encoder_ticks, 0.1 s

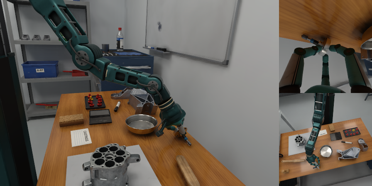R joints 22 29 50 -4 -44 -106, 623 -131 55, 48 42 -77, -24 91 34, 25, tips 0 -21 152, 18 10 153, -18 10 153. Torso joints 708. Base. Camera 332 -762 427, 18 93 -31, 98 -17 3
2293,2379,2620,2002,1550,836,25,0,-21,152,18,10,153,-18,10,153,708,0,0,2048

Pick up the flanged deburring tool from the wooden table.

2293,2379,2619,2002,1550,836,16,0,-17,152,13,7,153,-14,8,153,708,0,0,2048
